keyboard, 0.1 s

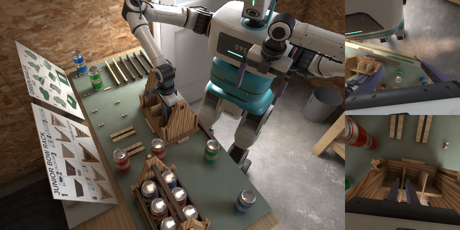R -25 878 698, 0 100 0, -49 0 87, 22. L 303 633 612, 0 100 0, 80 0 -59, 128. Base. Camera 967, 0 78 62, 100 0 0

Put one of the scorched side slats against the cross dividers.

R> r13
